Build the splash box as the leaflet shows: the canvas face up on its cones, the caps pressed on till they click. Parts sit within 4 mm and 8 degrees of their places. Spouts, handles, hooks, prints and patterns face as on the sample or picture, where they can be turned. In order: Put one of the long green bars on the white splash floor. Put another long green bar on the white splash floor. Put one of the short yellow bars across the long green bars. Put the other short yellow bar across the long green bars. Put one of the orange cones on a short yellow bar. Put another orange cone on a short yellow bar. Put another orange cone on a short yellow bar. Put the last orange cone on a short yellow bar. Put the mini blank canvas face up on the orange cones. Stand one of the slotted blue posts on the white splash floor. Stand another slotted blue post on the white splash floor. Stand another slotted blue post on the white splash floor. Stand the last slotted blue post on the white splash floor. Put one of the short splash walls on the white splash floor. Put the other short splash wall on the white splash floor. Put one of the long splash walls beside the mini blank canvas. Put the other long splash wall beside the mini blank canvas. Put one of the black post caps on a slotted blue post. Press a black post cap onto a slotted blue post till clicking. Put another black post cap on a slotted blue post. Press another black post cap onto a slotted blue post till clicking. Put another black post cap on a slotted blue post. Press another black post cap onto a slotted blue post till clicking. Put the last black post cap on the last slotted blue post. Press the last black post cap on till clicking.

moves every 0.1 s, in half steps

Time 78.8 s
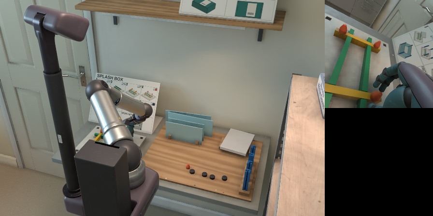C532 R452784636494600498424497565030t515524624i524569626m506569625r490541562l478540555e433677572

R501462496r500500502l501500504
R506450494500512500500r500500502l500500502
R512446491501524498500t500499500i500501500m500502501
R521448484501536498500
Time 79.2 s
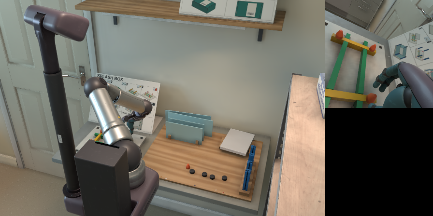C532 R453777635495600498427497569030t515524624i524569626m506569625r490541565l479539559e432672569

R532448477501542498500r500500501e479454465
R548452466501546498500
R569458455499550497500
R592470440499556497500
